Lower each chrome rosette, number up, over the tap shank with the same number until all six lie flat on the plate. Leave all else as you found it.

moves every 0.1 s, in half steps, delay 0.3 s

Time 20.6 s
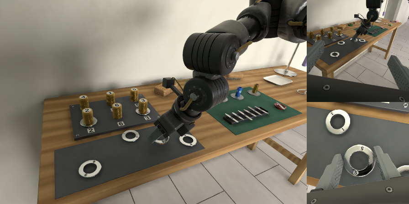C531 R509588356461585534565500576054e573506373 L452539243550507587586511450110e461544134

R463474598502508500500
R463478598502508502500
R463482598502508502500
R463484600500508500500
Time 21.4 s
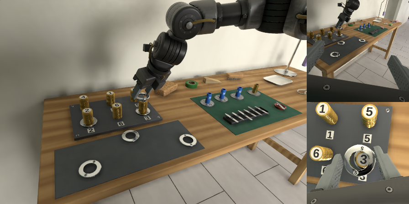C531 R494578397465586537573500568054e578503373 L452539243550507587586511450110e461545135

R481516551
R488518529502500500500
R495512510
hold
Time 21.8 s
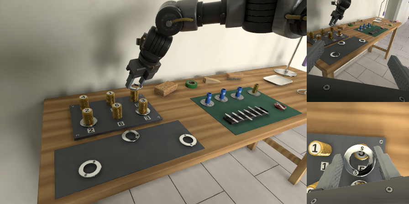C531 R487579415465585539575501566054e569503371 L451539243549507587586511450110e461544134

hold
hold
R500500500
R500502500
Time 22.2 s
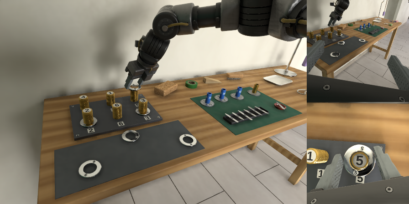C531 R486581417465585539575500566054e566505371 L452539243550507587586511450110e461544134

R500506500
R500508500
R500508500
R500508500
R500508498
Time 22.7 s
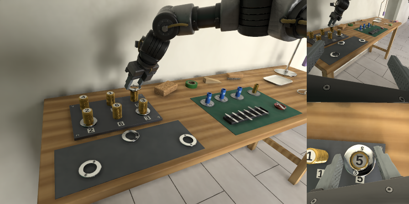C531 R486582417465585539575500566054e566505371 L452539243550507587586511450110e461544134

R500506498
hold
hold
hold
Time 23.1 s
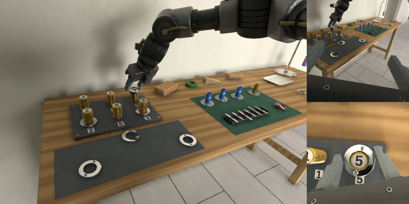C531 R486584417465585539575500566054e565506371 L452539243550507587586511450110e461544134

R502518500
R502536500
R500548500
R500546500
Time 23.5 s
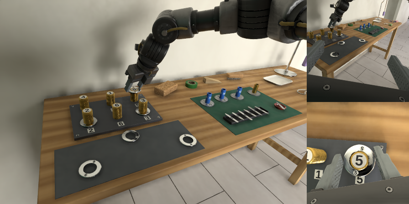C531 R486584417465585539575500566054e565506371 L452539243550507587586511450110e461544135

R500530500
R500516498
hold
hold
